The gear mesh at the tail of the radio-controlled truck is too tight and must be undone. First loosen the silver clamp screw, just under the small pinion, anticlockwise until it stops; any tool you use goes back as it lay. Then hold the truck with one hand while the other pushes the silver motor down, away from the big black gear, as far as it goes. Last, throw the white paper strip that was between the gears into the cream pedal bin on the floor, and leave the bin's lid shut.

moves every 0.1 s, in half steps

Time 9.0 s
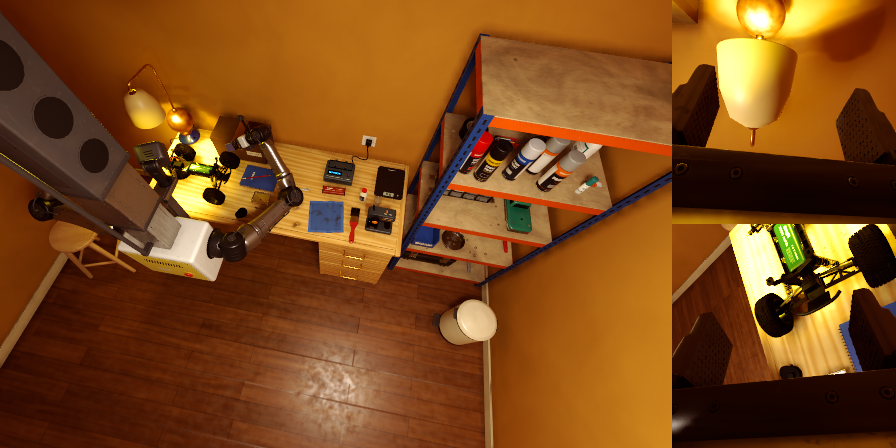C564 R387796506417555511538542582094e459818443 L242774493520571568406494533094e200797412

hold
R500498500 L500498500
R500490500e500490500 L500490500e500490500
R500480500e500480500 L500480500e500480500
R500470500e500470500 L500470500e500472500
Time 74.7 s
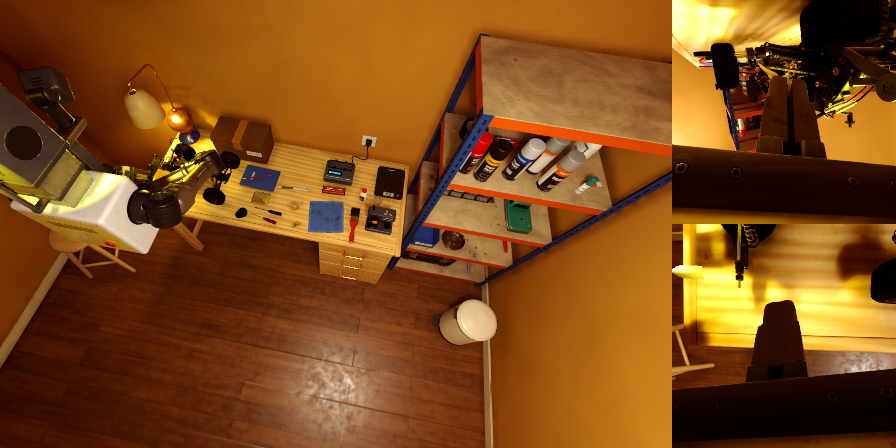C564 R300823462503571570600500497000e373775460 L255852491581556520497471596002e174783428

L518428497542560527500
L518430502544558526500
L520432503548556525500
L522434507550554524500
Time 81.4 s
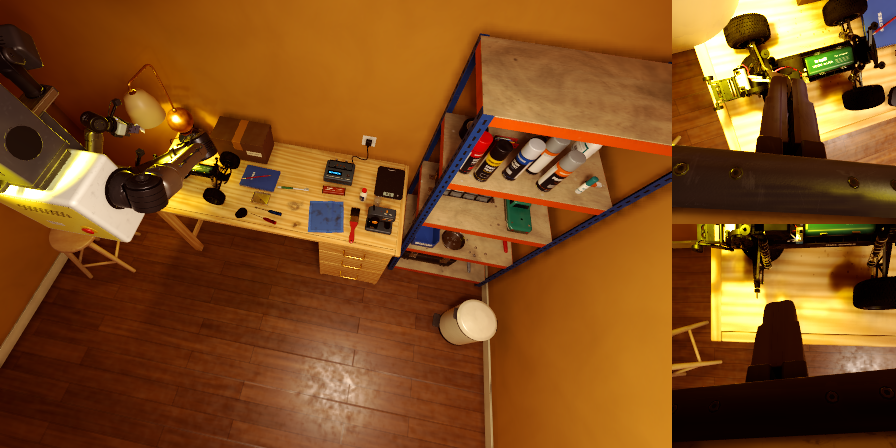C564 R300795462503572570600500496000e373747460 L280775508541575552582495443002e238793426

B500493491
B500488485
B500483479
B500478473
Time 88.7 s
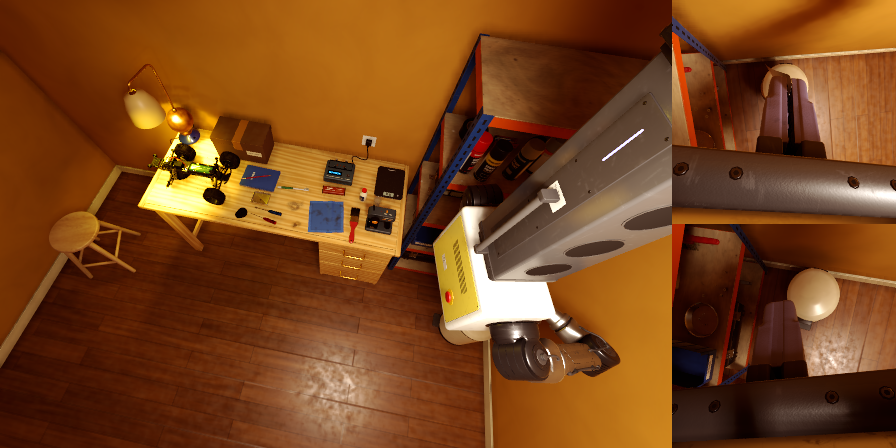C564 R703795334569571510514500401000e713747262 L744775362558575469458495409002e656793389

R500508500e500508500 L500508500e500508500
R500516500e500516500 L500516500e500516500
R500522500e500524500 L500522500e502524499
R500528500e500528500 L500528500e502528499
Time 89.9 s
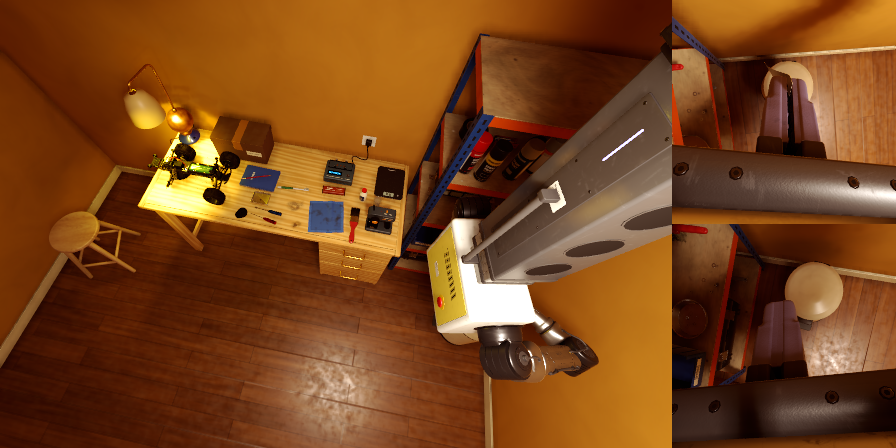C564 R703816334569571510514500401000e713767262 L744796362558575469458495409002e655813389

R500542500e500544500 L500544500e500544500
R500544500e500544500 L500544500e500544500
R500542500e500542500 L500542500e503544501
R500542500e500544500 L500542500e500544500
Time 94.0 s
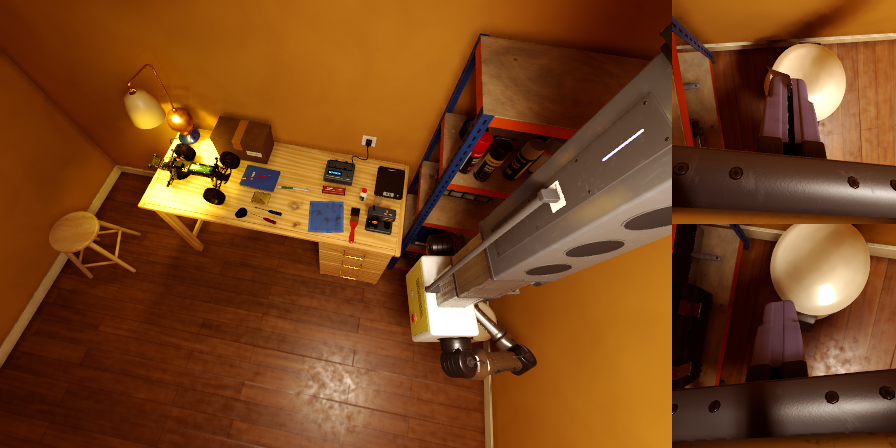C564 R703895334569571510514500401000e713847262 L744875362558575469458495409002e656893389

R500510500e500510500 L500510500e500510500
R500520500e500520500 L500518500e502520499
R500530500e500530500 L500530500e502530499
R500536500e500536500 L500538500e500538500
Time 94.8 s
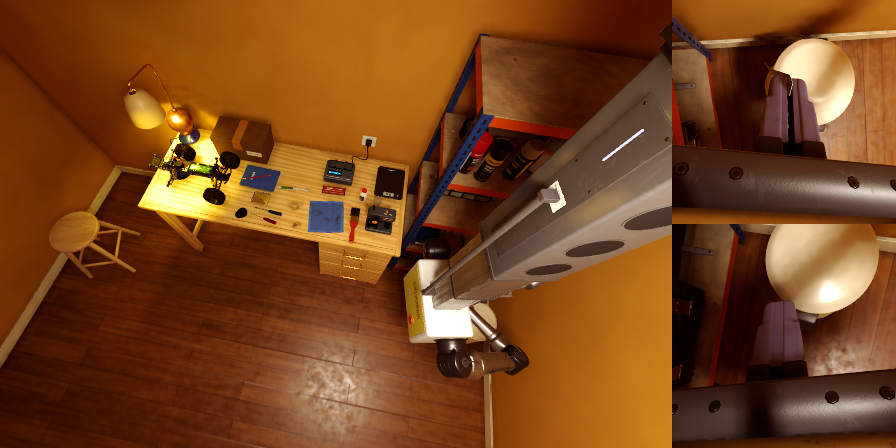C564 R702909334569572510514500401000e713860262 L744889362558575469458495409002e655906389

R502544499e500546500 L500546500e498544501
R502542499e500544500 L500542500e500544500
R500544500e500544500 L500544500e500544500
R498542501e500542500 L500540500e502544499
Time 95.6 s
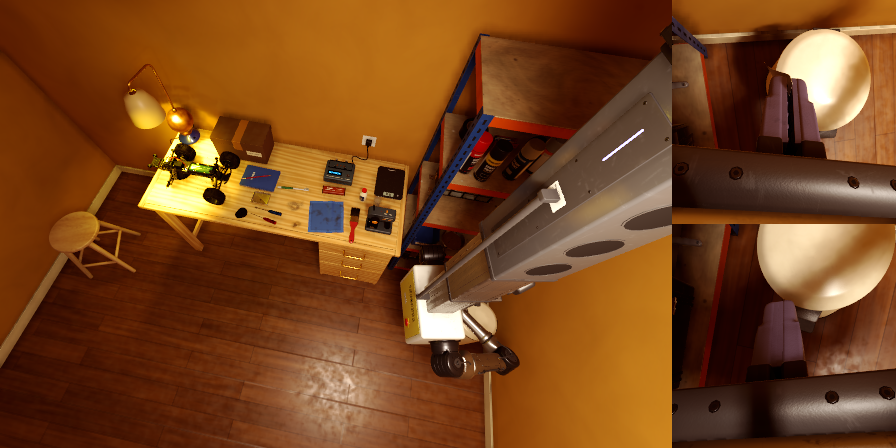C564 R702927334569572510514500401000e713878262 L744907362558575469458495409002e655924389

R500544500e500544500 L500544500e500544500
R500544500e500544500 L500544500e500544500
R500544500e500544500 L500544500e500544500
R500544500e500544500 L500544500e500544500
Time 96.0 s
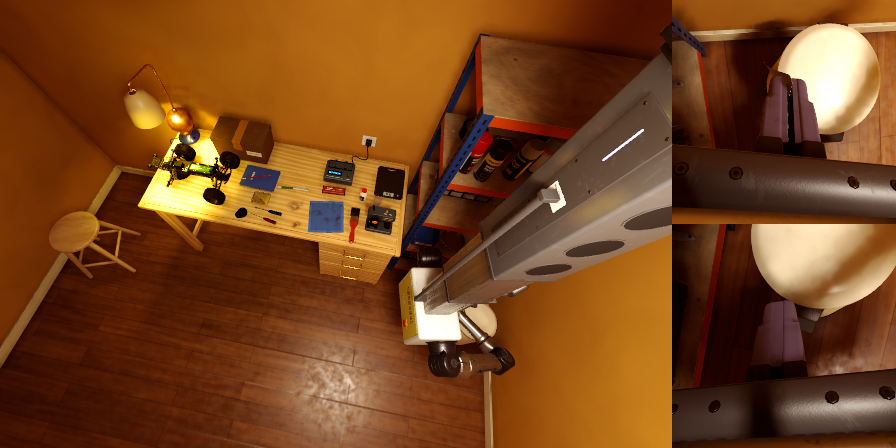C564 R703936334569572510514500401000e713887262 L744916362558575469458495409002e655933389

R500544500e500544500 L500544500e500544500
R500544500e500544500 L500544500e500544500
R500544500e500544500 L500544500e500544500
R500542500e500544500 L500542500e501544502
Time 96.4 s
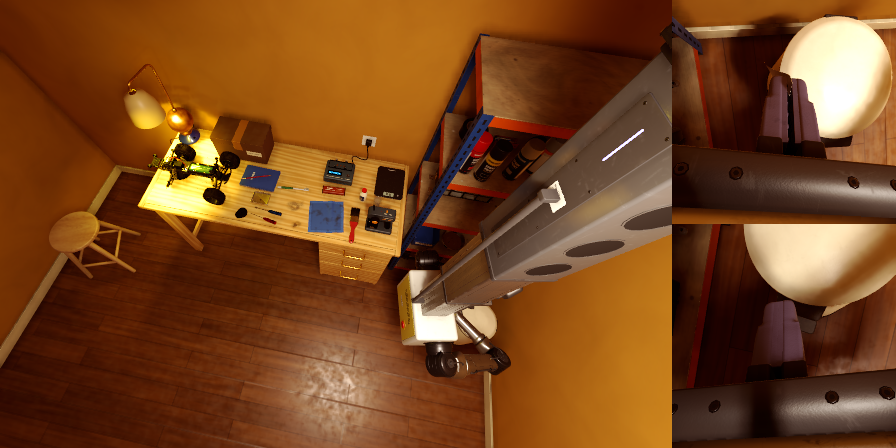C564 R703945334569571510514500401000e713896262 L744925362558575469458495409002e655942389

R500542500e500544500 L500542500e501544502
R500538500e503540501 L500538500e504542500
R500530500e503534501 L500530500e508540499
R500518500e503524501 L500518500e506526500
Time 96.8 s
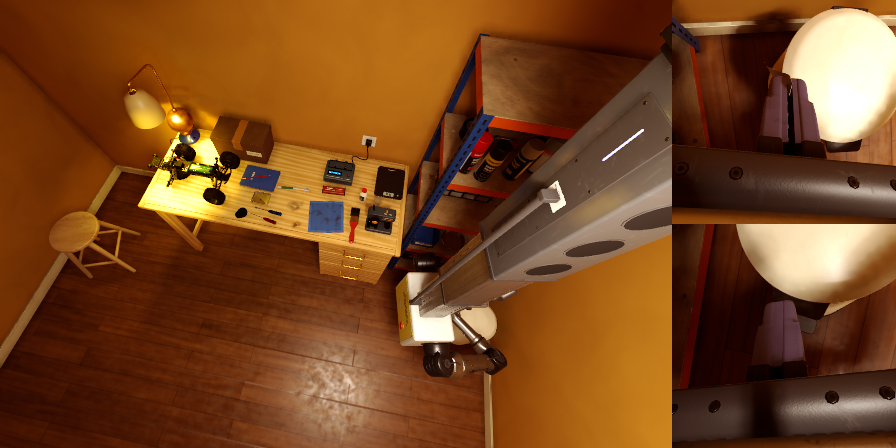C564 R702953334569571510514500401000e713904262 L744933362558575469458495409002e656951389

hold
hold
L500502500
hold
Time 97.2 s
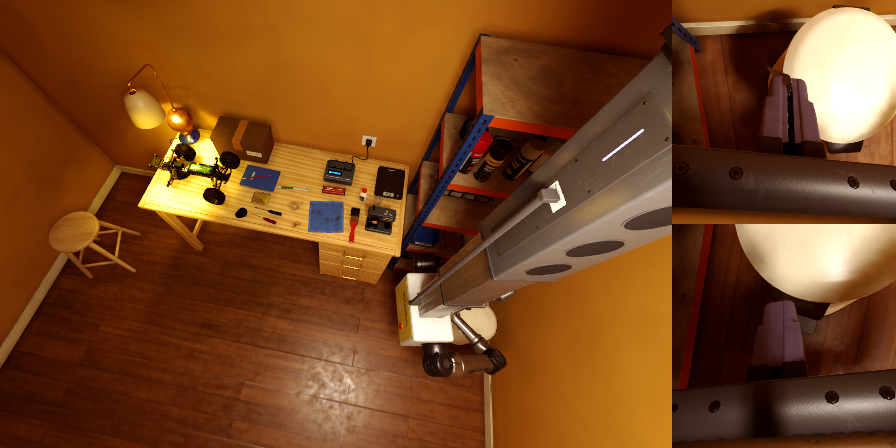C564 R703953334569571510514500401000e713905262 L744934362558575469458495409002e657952389

R500502500
R500506500
R496524501499502498500e500496517
R493548503500506496500e501494536
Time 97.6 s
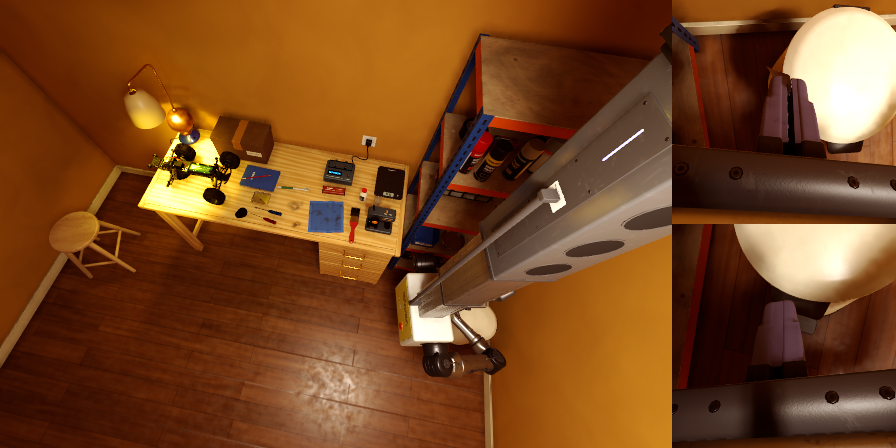C564 R702955334570571509513499401000e713905263 L744934362558575469458495409002e656952389

R490570506502510493500e497498553
R488586507502512493500e488510558
R485594506500512494500e479520562
R485596506500512494500e473528558
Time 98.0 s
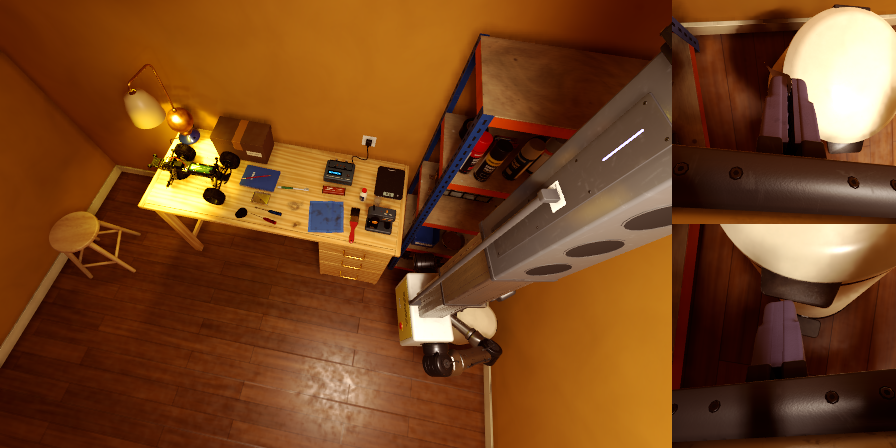C564 R700972336574567504506500400000e711907275 L744934362558575469458495409002e657952389

R489586504500510494500e469532548
R496572501502510495500e473528536
R513548495501506497500e489514515
R530526489e501500497
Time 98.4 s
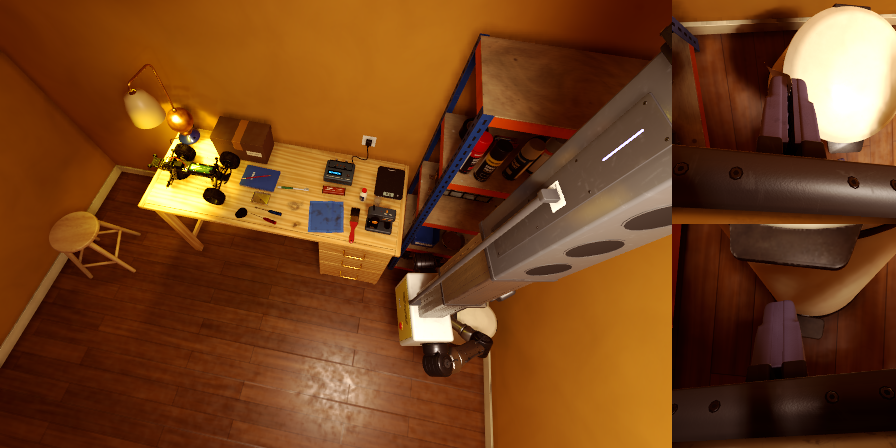C564 R699987336576564500499500400000e706912282 L744934362558575469458495409002e656952389

R536508488
R530500489500500500500
R516484496
R507466497501500502500
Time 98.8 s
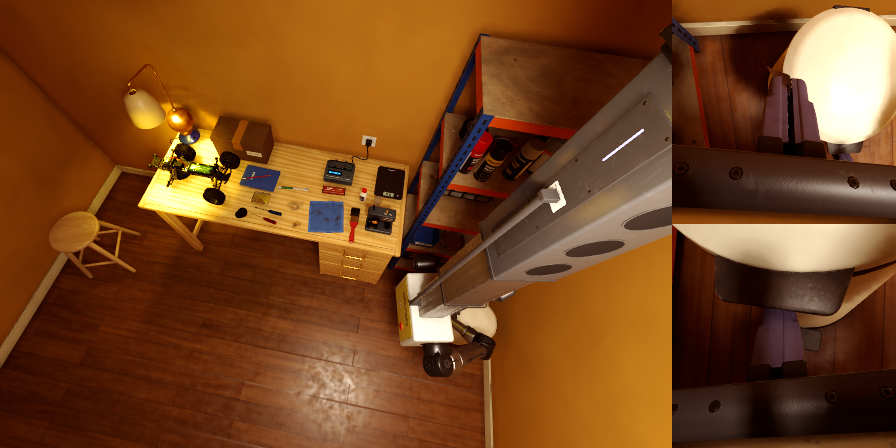C564 R705987334577564499499500400000e708910280 L744934362558575469458495409002e656952389

R504450499
R507440497500502504500
R513426495500500504500e530446489
R519414495500500504500
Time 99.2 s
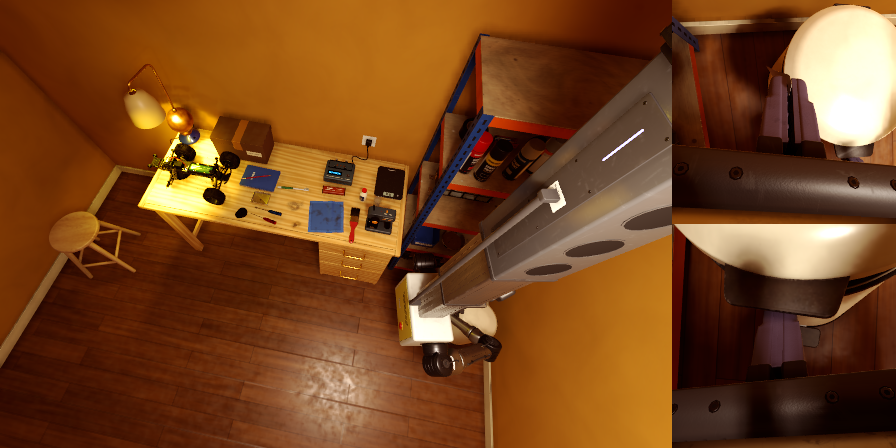C564 R706975334574567499499500400000e713902277 L744934362558575469458495409002e656952389

R529406491500500504500
R536402488500500506500
R548400486500500506500e531418458
R556400483498500507500e529412453
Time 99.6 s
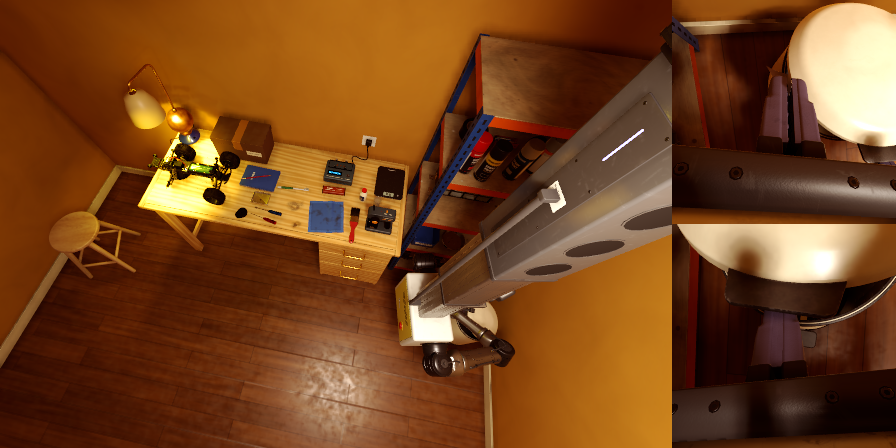C564 R712955332571570499499500400000e720888270 L744934362558575469458495409002e656952389

R565402479498500507500e524412444
R571408477500500506500e517418438
R577418477500500506500e511424438
R577428477500500506500e505434440
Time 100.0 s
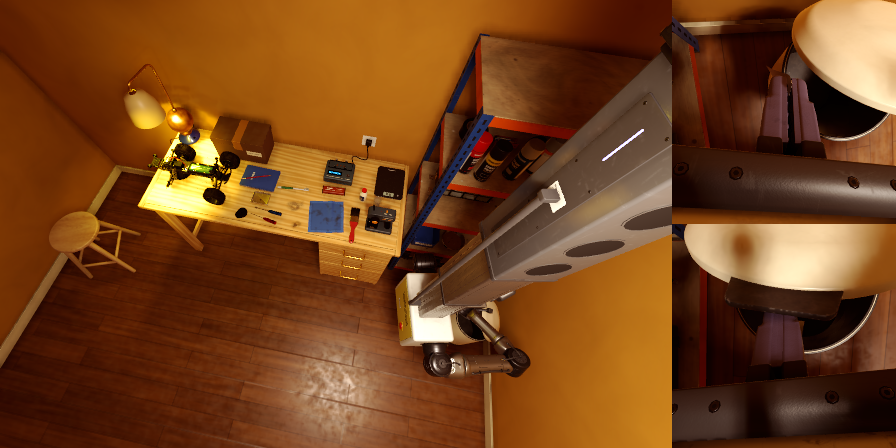C564 R726937327568573499499500400000e723871259 L744934362558575469458495409002e656952389

R573440479500500506500e501444446
R567450479e497456454
R559462482500500504500e497466463
R550472485e497476469
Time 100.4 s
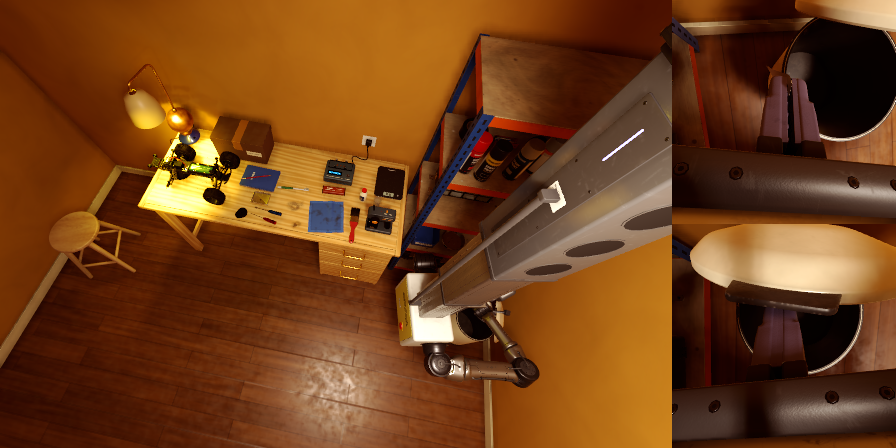C564 R740926323565576499499500400000e723861249 L744934362558575469458495409002e656952389

R531484490501500502500e497488482
Re499496492
hold
hold
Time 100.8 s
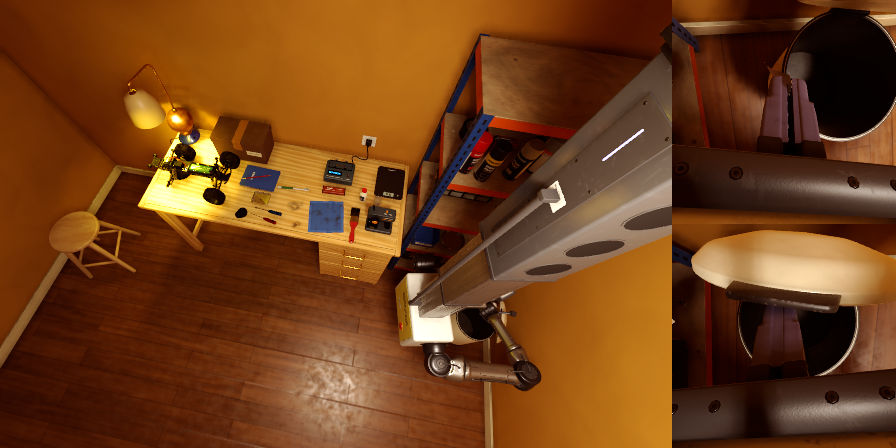C564 R743924322564577500499500400000e723859246 L744934362558575469458495409002e657952389

hold
hold
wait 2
L490518485498504501500
L478538470495510504500
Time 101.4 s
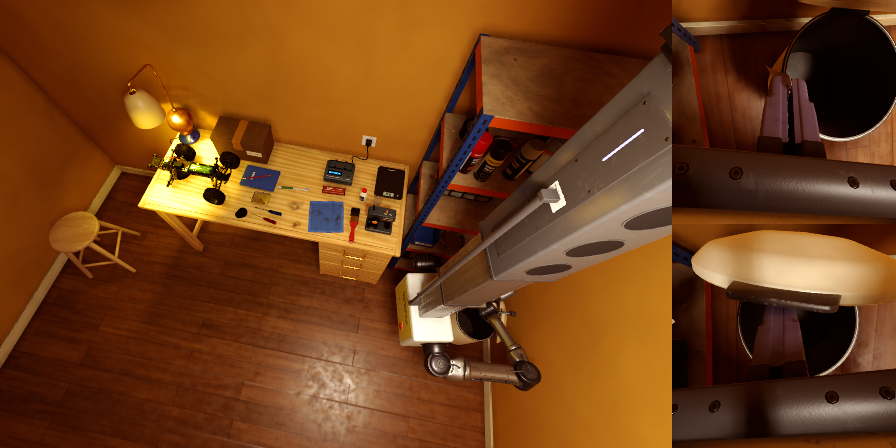C564 R743924322564577499499500400000e723860246 L744935362558575468457494410002e656953389

L464560456492516507500
L457570448491518505500
R498500501 L453578443490520506500
L453578439490522508500
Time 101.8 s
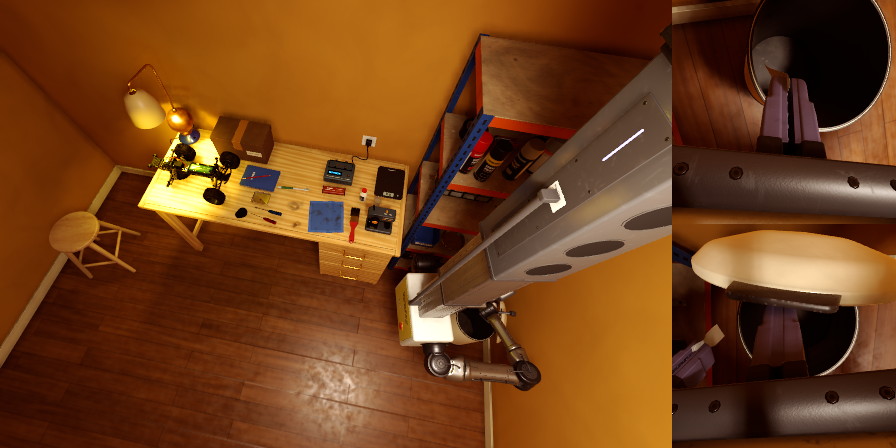C564 R743924322564577499499500400000e723860247 L736949351550575457447487416002e644955387

L459580437490520508500e448506481
L468578437491518505500e457504476
L488570440493514505500
L509560445
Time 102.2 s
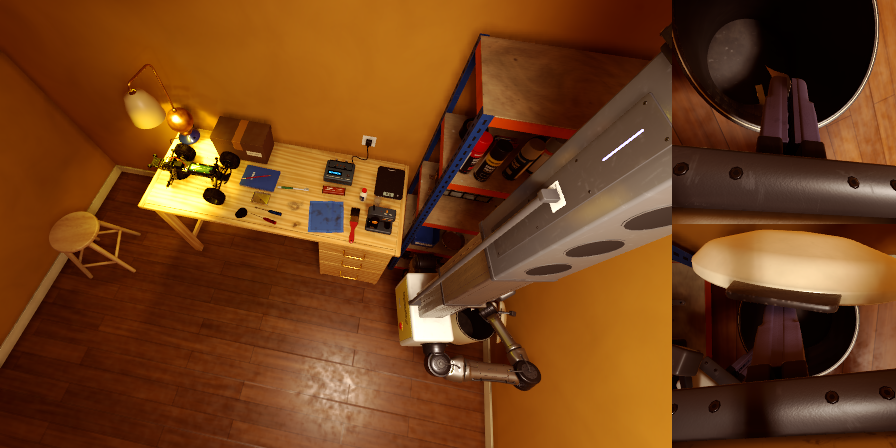C564 R743924322564577499499500400000e723859247 L729964339540574447438480424002e636956383

L523548455
L526538462
L521528471
L516522479500500500540
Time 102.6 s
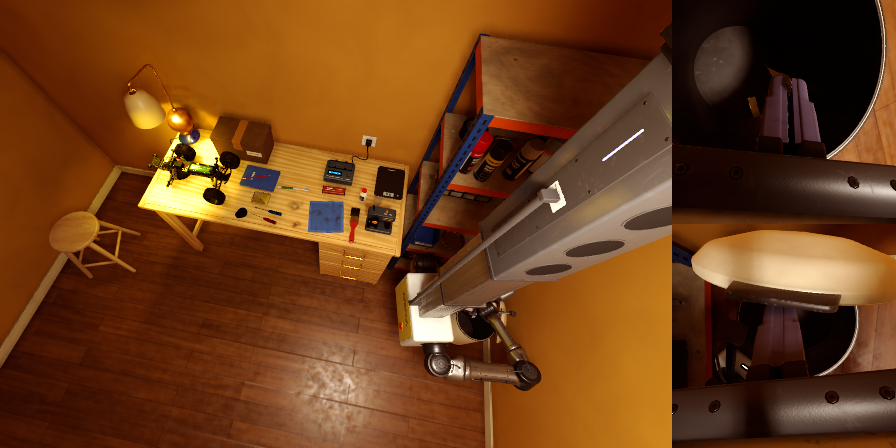C564 R743924322564577499499500400000e723859247 L734973330540574446437479425002e639956377

L507512491500500500540
L503504497500500500540
L500498500500500500540
L500498500500500500537
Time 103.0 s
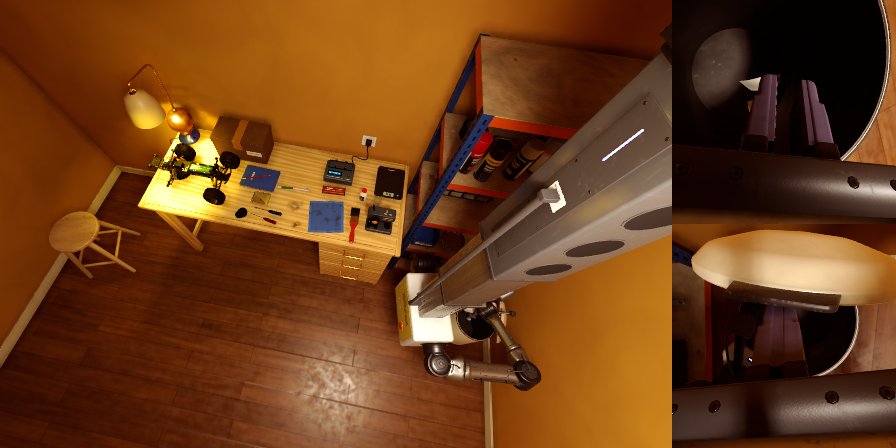C564 R743924322564577499499500400000e723859247 L735975329539574446437479425019e640956376

hold
hold
hold
hold
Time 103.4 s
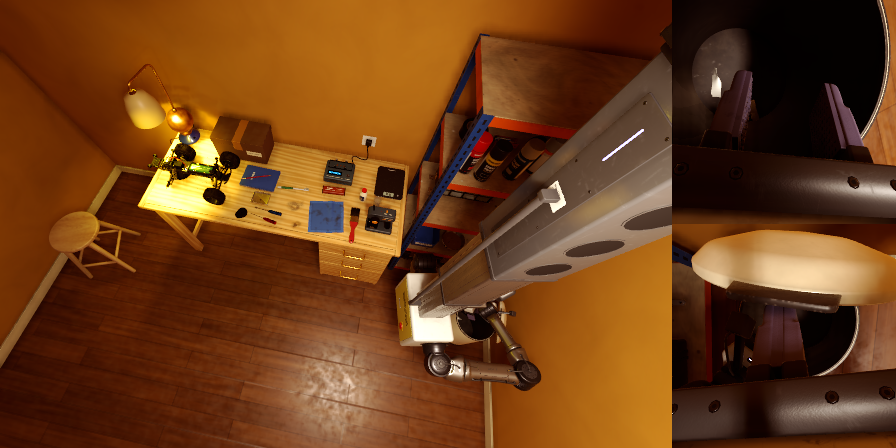C564 R743924322564577499499500400000e723859247 L735974329540574446437479425047e640956376

hold
hold
hold
hold
